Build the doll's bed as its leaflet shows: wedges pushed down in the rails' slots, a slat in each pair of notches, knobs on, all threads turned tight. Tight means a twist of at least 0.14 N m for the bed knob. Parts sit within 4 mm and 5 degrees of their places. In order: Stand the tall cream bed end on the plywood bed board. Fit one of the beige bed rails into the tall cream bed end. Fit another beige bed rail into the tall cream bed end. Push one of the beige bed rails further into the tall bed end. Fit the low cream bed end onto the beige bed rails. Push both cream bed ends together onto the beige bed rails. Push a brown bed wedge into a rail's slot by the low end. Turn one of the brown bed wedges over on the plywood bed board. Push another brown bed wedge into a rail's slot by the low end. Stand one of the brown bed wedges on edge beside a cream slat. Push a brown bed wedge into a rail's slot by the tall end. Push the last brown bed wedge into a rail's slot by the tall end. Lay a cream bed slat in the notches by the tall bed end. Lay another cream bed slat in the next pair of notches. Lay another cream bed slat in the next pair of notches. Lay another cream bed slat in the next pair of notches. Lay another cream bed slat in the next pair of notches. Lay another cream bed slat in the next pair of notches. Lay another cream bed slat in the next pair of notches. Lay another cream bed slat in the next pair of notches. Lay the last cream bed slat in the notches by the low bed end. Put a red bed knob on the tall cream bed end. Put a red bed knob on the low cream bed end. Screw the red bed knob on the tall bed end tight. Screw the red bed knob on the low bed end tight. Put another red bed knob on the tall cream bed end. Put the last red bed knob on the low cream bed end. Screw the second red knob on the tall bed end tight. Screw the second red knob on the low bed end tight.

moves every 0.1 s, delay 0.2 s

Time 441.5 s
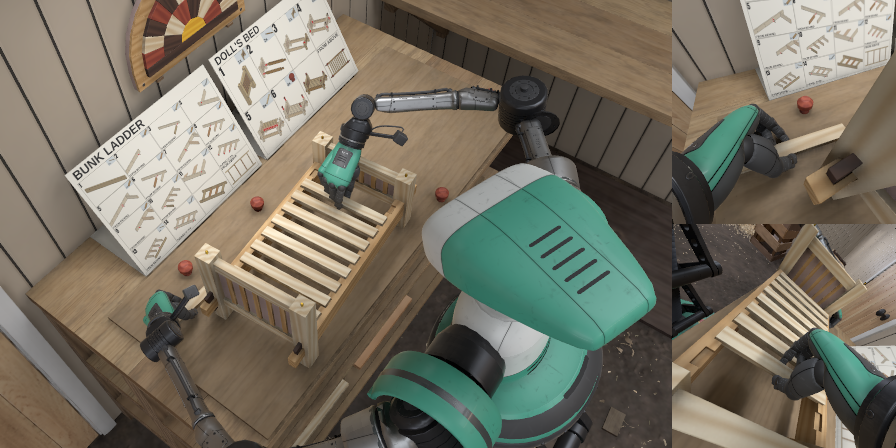C555 R504795474498600496451496413009t516530624i515564626m507545563r490543556l478542551e596737490 L417818418534585541576501436011t516474624i516439625m507457573r490459565l479461559e468765314

Lm500500497
Lm500500497r500500497
Lm500500497r500500497l500500498
hold
Rt500508498i502489497 L500499500m500500497r500499497l500499498
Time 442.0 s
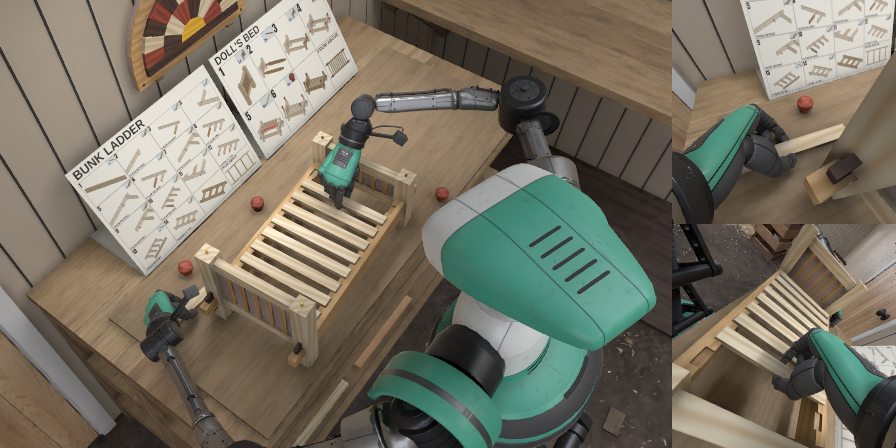C555 R504795474498600496451496413009t516530624i515564626m507545563r490543556l478542551e596737490 L417818418534585541576501436011t516474624i516440626m507457568r490460561l480461555e468765314

R500499500t500503499i501496499 L500486500
Rt500499500i500501500 L500470501t500489498i502510497m500500497l500499499
R501499501t500499500 L500455501t500490498i501509497m500499498r499499499l500499499e495480493
R501498501t500498500i499502500 L501449500t500494499i501505499
